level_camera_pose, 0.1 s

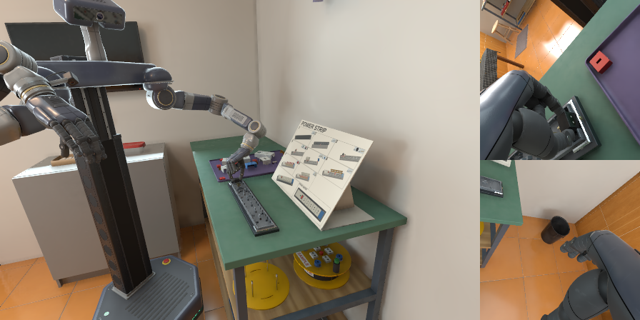R -377 141 520, 0 100 0, 94 0 -35, 96, tips 15 -12 123, 21 106 124, 4 106 125, -13 107 122, -28 104 102. L -42 417 961, 4 97 -23, 97 2 24, 9, tips 15 -30 124, 15 -63 125, 6 -45 63, -10 -43 56, -22 -42 51. Base. Camera 454, -2 33 95, 100 6 0
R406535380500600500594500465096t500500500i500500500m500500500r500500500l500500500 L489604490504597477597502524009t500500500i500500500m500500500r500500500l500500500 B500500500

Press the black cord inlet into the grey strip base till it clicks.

L489603490504597477597502524000t501480493i503520493r500501500l501501501
